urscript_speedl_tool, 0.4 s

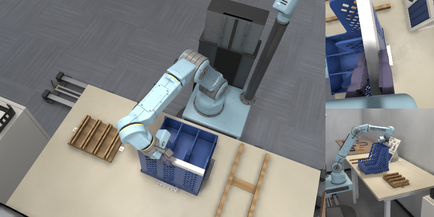R 11 967 362, 62 74 -27, -40 0 -92, 17. Base. Camera 1252, -1 86 51, 100 1 0

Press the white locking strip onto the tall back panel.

speedl(in_tool([-0.012, -0.002, 0.013, -0.01, 0.00, 0.00]), a=5)
rq_move(255)
set_base([0.000, 0.000, 0.000])
